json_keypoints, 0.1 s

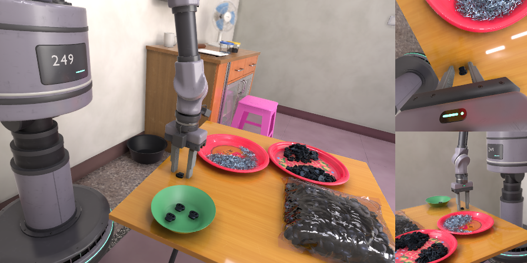R 466 90 14, 0 0 -100, 99 -12 0, 41. Camera 668 -460 426, -27 86 -43, 93 35 12
{"arm": {"points": [466.1, 90.0, 133.9, 436.1, 93.7, 13.9, 496.2, 86.6, 13.9]}}

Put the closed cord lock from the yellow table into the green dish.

{"arm": {"points": [466.4, 82.3, 134.8, 439.2, 95.3, 14.7, 494.0, 69.6, 14.8]}}
